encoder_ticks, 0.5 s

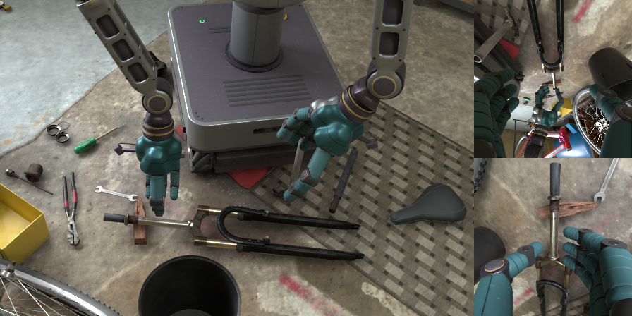R joints 63 105 17 74 22 -28 97, 469 -378 141, 25 -5 -97, -95 20 -25, 44, tips 0 -38 232, 37 34 235, 0 35 235, -37 35 235. L joints -16 95 -29 81 78 36 102, 586 -37 386, -11 -41 -91, 95 -32 3, 165, tips 0 98 232, 37 -95 235, 0 -95 235, -37 -95 235. Torso joints 20. Camera 1372 -420 1402, -62 18 -76, 20 98 7
2762,3239,2244,2895,2293,1726,3146,44,0,-38,232,37,34,235,0,35,235,-37,35,235,1871,3126,1720,2975,2931,2453,3212,165,0,98,232,37,-95,235,0,-95,235,-37,-95,235,20

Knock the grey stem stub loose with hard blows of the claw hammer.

2760,3262,2243,2856,2292,1741,3143,44,0,-38,232,37,35,235,0,35,235,-37,35,235,1883,3211,1759,2867,2969,2438,3312,166,0,99,231,37,-96,235,0,-96,235,-37,-96,235,21
